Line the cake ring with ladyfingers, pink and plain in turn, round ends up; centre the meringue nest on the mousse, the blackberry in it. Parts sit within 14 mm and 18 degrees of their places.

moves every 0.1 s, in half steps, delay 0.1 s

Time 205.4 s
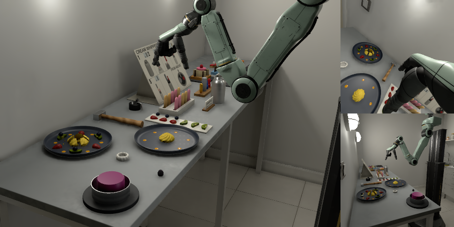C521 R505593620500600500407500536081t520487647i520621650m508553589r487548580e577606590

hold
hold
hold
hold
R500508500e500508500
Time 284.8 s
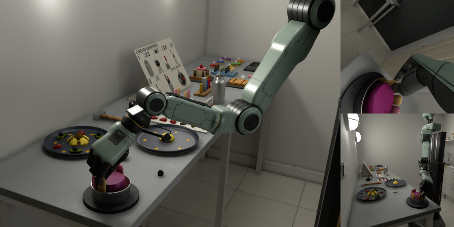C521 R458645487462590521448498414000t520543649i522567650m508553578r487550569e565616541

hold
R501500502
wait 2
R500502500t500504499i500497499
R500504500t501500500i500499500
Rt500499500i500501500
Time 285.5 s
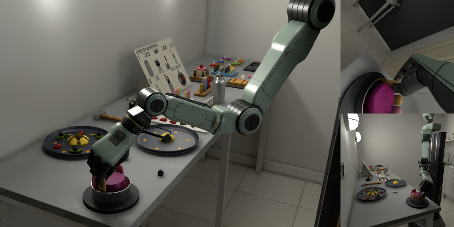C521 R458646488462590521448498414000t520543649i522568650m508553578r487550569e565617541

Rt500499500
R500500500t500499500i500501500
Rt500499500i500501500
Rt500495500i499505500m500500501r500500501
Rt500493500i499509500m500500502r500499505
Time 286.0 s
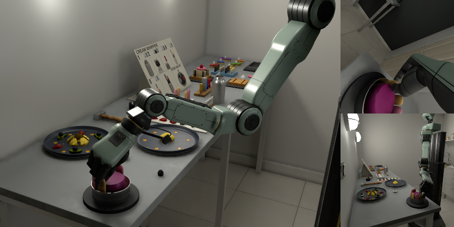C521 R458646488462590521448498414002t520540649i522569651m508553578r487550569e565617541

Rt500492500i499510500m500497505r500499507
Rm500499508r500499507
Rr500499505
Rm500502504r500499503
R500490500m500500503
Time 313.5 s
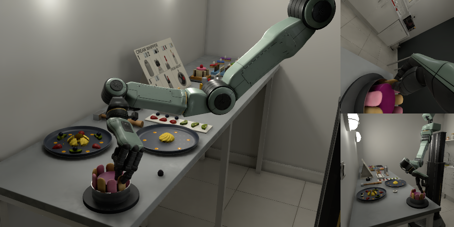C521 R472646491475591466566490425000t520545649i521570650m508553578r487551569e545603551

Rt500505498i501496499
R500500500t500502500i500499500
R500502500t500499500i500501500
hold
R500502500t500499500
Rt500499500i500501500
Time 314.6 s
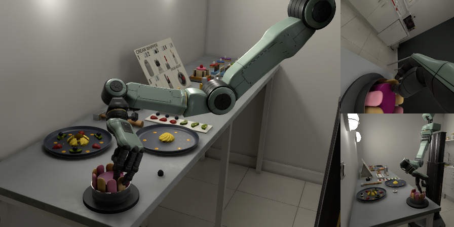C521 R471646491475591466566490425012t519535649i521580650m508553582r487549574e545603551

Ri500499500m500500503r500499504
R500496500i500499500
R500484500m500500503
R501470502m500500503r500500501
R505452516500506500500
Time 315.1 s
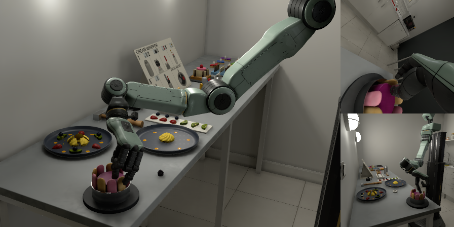C521 R471644491475591466566490425015t519532649i520581650m508552586r487548579e545603551

R509444534500512500500m500500503
R516458558500520500500
R523478577500528500500
R526492589499534498500
R527496594499536498500
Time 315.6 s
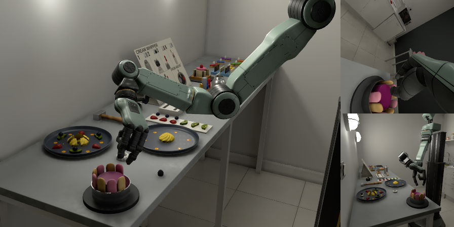C521 R476633508468590472548490413015t519532649i520580650m508552589r487548580e555613560

R528498596500536500500
R528500596500534500500
R526500597502536499500
R526500597502536499500
R528500596502536499500
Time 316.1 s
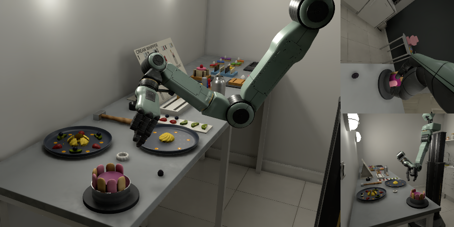C521 R483632535460590484516490402015t519532649i520580650m508552589r487548580e571624570

R528498596502536499500
R525498595502536499500
R525500595502536499500
R525500595500536500500
R523500596503536501500
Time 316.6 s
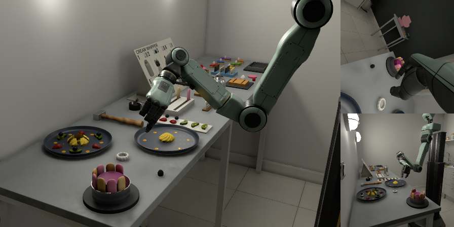C521 R491632562457590498481490402015t519532649i520580650m508552589r487548580e585629576

R523500596503536501500
R525500595502536499500
R523500596502536499500
R522500594502536499500
R523500596502536499500
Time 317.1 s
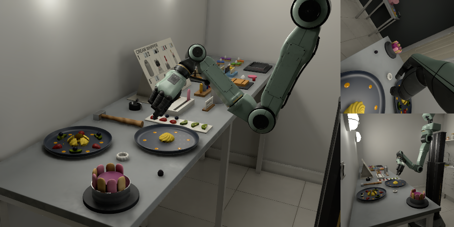C521 R497631586459590512453490412015t519532649i520580650m508552589r487548580e594631579

R525502595502536499500
R523500596502536499500
R520500595502538499500
R521502597503538498500
R523502596504536500500
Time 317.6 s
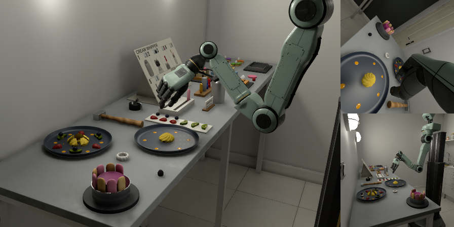C521 R504631613466591525426490434015t519532649i520580650m508552589r487548580e599632582

R523500596503536501500
R523502596502536499500
R520502595502536499500
R520502598502536499500
R520504598502536499500
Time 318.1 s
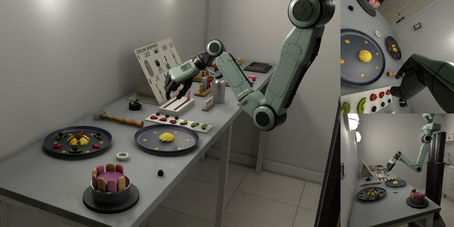C521 R512632643478591536406491466015t519532649i520580650m508552589r487548580e599631586

R521504597502538499500
R521504597503538498500
R520504598503536498500
R520504598502536499500
R521502600503536501500
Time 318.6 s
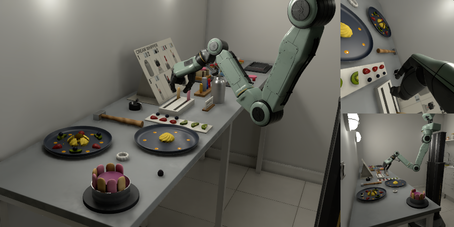C521 R519633670493591541400492500015t519532649i520580650m508552589r487548580e597629594

R521504597503536501500
R521504597502536499500
R521504600502536499500
R520504598502536499500
R519510594502534499500
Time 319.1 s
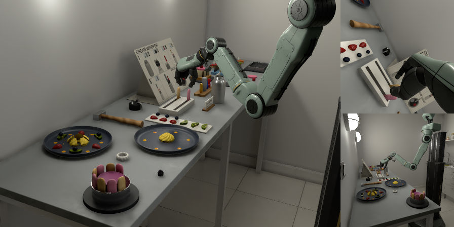C521 R526634694506591542405492530015t519532649i520580650m508552589r487548580e593625604

R516518584502530499500
R511524557503522498500
R505526527
R501518509503504501500
R499508503
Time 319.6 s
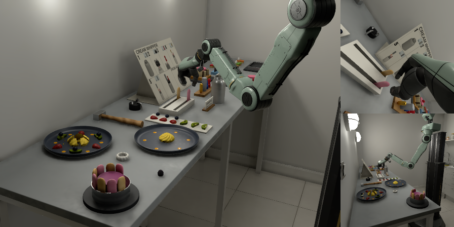C521 R530640710515590540413492549015t519532649i520580650m508552589r487548580e592622609

hold
hold
hold
hold
hold
R499516498t500505500i500496500
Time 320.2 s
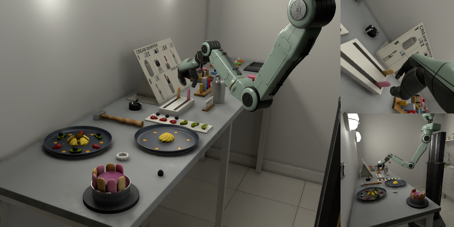C521 R530640710515590540413492549015t519532649i520580650m508552589r487548580e592622609

R496530498t500507500i500495500
R496534498i501494500
R499528498t500506500i501494500
R502520499t500506500i501494500
R500510500t500506500i501494500
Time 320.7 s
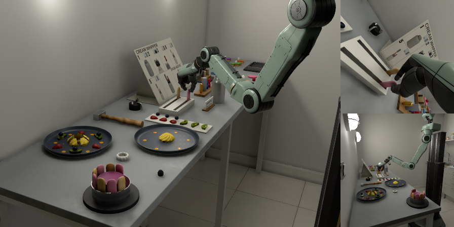C521 R529647710515590540413492549002t520541649i521572650m508552589r487548580e593624606

R500504500t500506500i501494500
Ri500496500
Rt500504498i500496498r500500499
Rt501507497i501493497m500500496r500500496
hold
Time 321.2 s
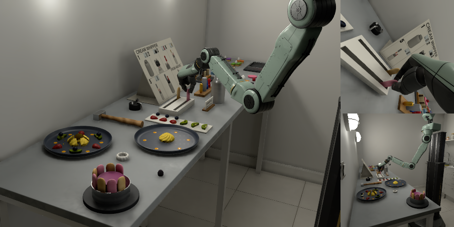C521 R529648710515590540413492549000t519544649i522569650m508552588r487548578e593624606

Rt501509498i501492498m500500496r500500496
R500498500m500500496r500500497
R500484500t501508498m500500496r500500497
R500468500m500500496r500500497
R500444500
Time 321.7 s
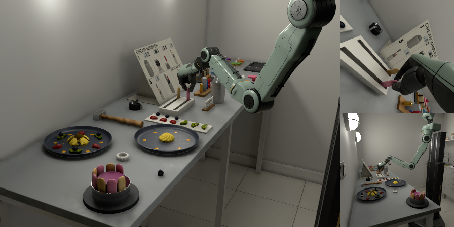C521 R529643710514590541413492549000t519545649i521569651m508552581r487548572e592623607

R499424498m500500497r500501498
R497416488
R492420472499498498500
R485440444m500501499r500501498
R478464417499496498500
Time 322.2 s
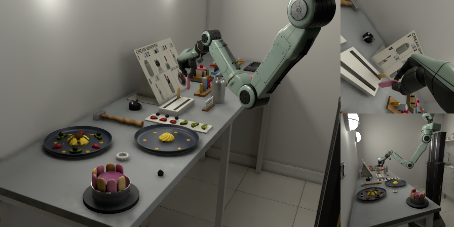C521 R528624703514590541413492548000t519545649i521569651m508553579r487550570e588621610

R476484400500496500500
R475494393500496500500
R475498393499496498500
R473498395497496499500
R473500395497496499500
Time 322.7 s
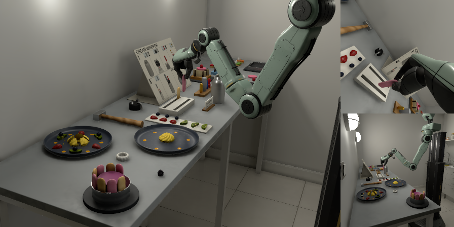C521 R521621675512590542411492545000t519545649i521569651m508554578r487550569e588626596

R474502392499494498500
R472500393
R473500395498496501500
R475500393497494499500
R473500395
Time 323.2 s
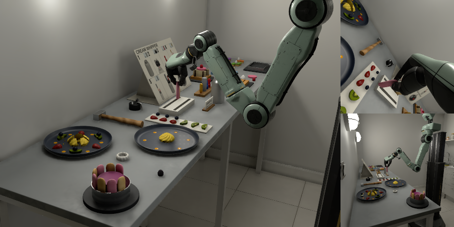C521 R512621643511590542409492540000t519545649i521569651m508554578r487550569e590630583

R473500395499496498500
R473500395500494500500
R475500393
R476500395497496499500
R474500396497494499500
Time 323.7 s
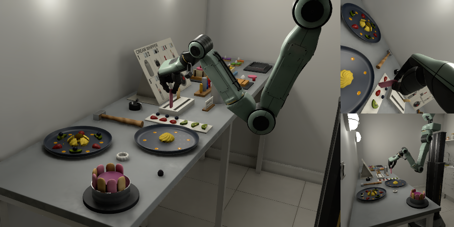C521 R506621617509590543407492537000t519545649i521569651m508554578r487550569e589630573

R472500396
R473502395498496501500
R474502396498494501500
R474502396499494498500
R474500396499496498500
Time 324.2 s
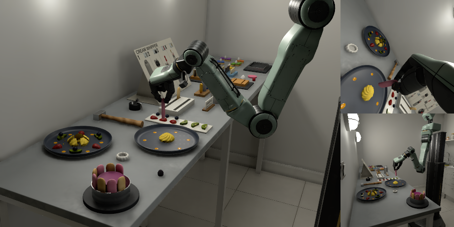C521 R497621585507590543406492532000t519545649i521569651m508554578r487550569e585629564

R474500396498496501500
R474502396498494501500
R474502396
R474500396499496498500
R474502396497494499500
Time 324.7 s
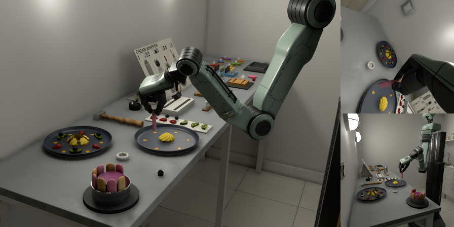C521 R491621559506590543405492529000t519545649i521569651m508554578r487550569e578626553

R474502396498494501500
R476502395
R476502395498496501500
R474502396498494501500
R474502396498494501500
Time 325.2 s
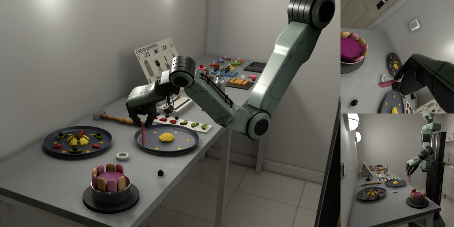C521 R483622530504590544403492525000t519545649i521569651m508554578r487550569e571619539

R474504396497494499500
R475504398
R475502401498496501500
R477502409498494501500
R486502434
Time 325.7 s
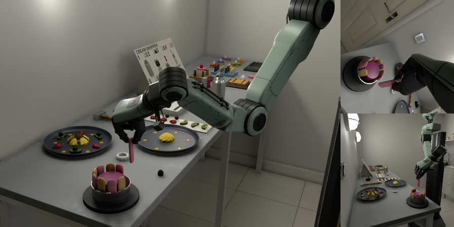C521 R476623502502590544402493521000t519545649i521569651m508554578r487550569e565609524

R491500461
R495500484
R498500497
hold
hold
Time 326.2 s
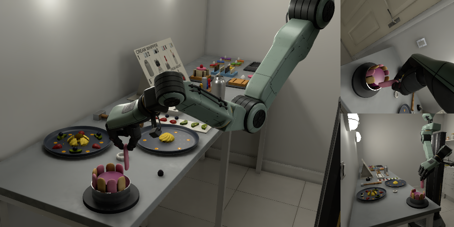C521 R475623496502590543402492520000t519545649i521569651m508554578r487550569e564606521

hold
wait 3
R504516500500502504500
R507532500501504509500
R505542501500502507500
R503542501
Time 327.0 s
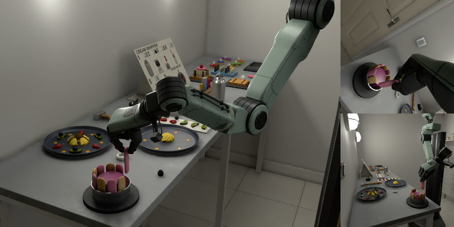C521 R475628496499590543403489522000t519545649i521569651m508554578r487550569e567609523

R498534501
R494524501
R494524501
R498528501
R503534501
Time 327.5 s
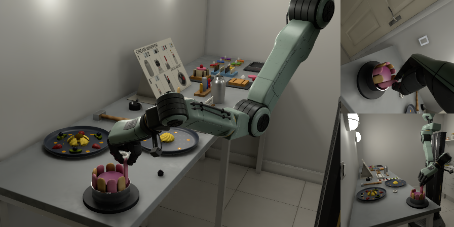C521 R474636497499590543403488522000t519545649i521569651m508554578r487550569e568611524

R504540500
R503536501
R500528500
R500514500
hold
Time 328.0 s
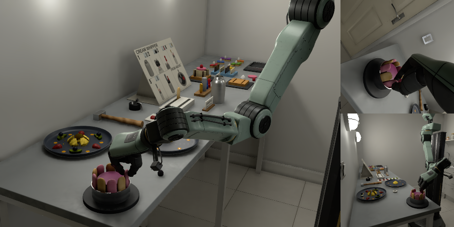C521 R475645497499590543403488522000t519545649i521569651m508554578r487550569e569612525

hold
R500502500t502506498i501494498r500501500
R500504500t500502499i500498499r500501500
Rt500499500i500501500r500499500
Rr500499500
Rt500499500i500501500
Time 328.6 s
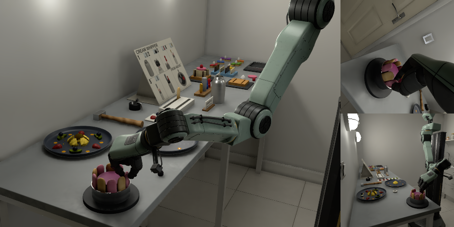C521 R475646497498590543403488522000t519543649i521570651m508554578r487550569e570613526

Ri500501500
Rt500497500i499503500
Rt500494500i499506500m500500502r500499503
Rt500491500i499508500m500498505r500499507
Rt500492500i499507500m500500504
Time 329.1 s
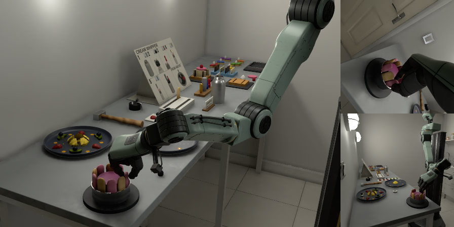C521 R475646497498590543403488522008t519537649i521576650m508553580r487549572e570613526

Rm500497505r500500506
Rm500498505r500500504
R500492500m499499504
R500478500r500500502
R502458511m500501502
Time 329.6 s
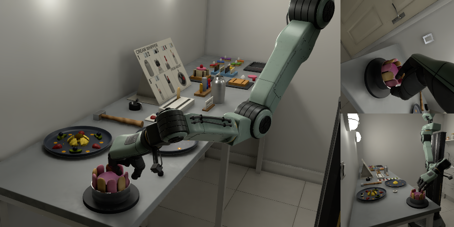C521 R475645497498590543403488522014t519532649i520580651m508551587r487549579e569612525

R505442527m500501502
R510448555500502500500
R516470584502504499500m500501502
R518488603501506497500m500501501
R519494608
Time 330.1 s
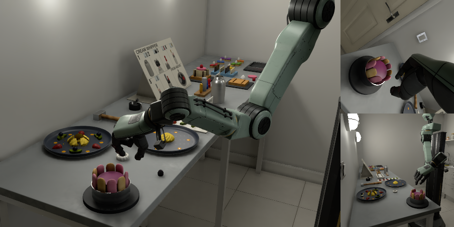C521 R478634511499591542403488523015t519532649i520580651m508552589r487549580e572618534

R519496608502504499500
R519498608502506499500
R519498608502506499500
R519498608502504499500
R519498608502504499500
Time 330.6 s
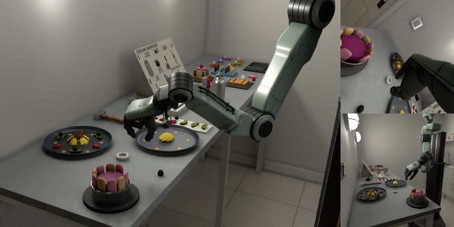C521 R483633541502591542404489527015t519532649i520580651m508552589r487549580e580626549

R519498608502506499500
R519498608
R519498608502504499500
R519498608502506499500
R519498608
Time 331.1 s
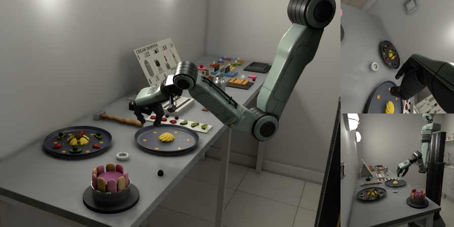C521 R490632574504591542406490532015t519532649i520580651m508552589r487549580e586630560

R519498608502504499500
R519498608502506499500
R521498607
R521498607503504501500
R519500608503506501500
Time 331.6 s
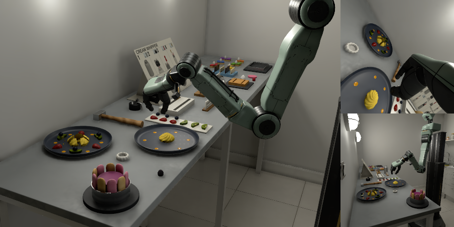C521 R495632601506591542407491535015t519532649i520580651m508552589r487549580e591631569

R518500606
R519500608500504500500
R519500608500504500500
R518502606502504499500
R519502605502506499500
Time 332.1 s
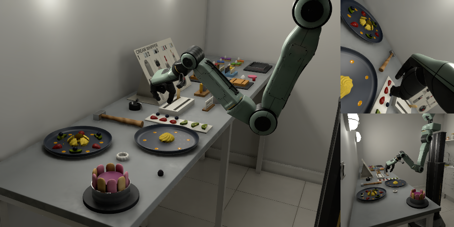C521 R501632634509591541408491539015t519532649i520580651m508552589r487549580e591631577

R519500608
R519502608502504499500
R519502608502504499500
R521502607500504500500
R518502606501504502500
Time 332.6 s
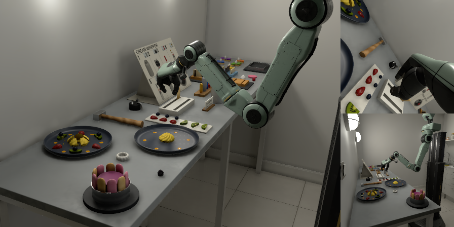C521 R507632664511591541410492542015t519532649i520580651m508552589r487549580e588628589

R518504606503506501500
R518504606
R518502606502504499500
R519502608500504500500
R519504608500504500500
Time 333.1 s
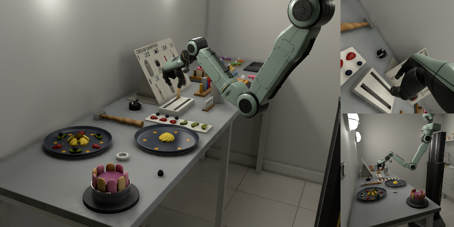C521 R513634694513591540412493546015t519532649i520580651m508552589r487549580e585622604

R517508602503504501500
R514514592503504501500
R511520568
R506526536
R501524513
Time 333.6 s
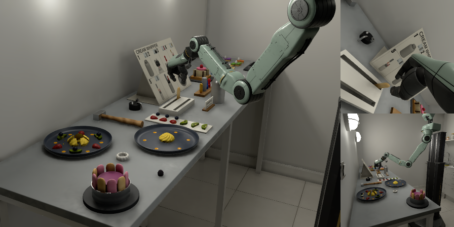C521 R517637715515590540413493549015t519532649i520580651m508552589r487549580e584616615

hold
hold
hold
R499502498
hold
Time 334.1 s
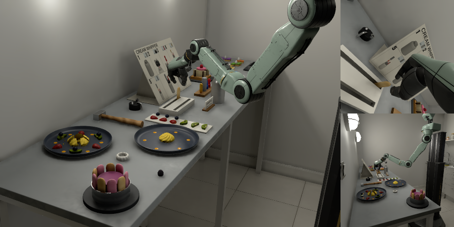C521 R517640716514590541413492549015t519532649i520580651m508552589r487549580e584617615

hold
hold
R500514500t501505500i501494500
R497530499t501506500i501493500
R497534499t500506500i501493500
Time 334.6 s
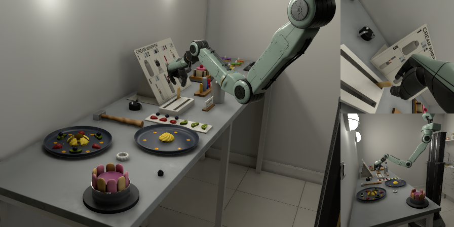C521 R517643716514590541413492549009t520536649i521576651m508552589r487549580e584617614

R499528498t500506500i501493500
R500518500500502500500t500505500i501493500
R500510500t500506500i501493500
R500504500t500506500i501493500
Rt500503499i500496499
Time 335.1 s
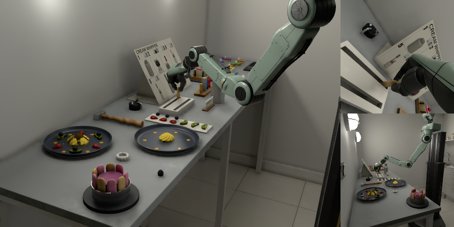C521 R517648716515590540413492549000t519543650i522568652m508552589r487549580e585618613

Rt501506498i501492497m500500497r500500498
Rt501507497m500500496r500500496
R500498500t501510497i501491497
R500486500m500500496r500500496
R500470500t501509498m500500496r500500497
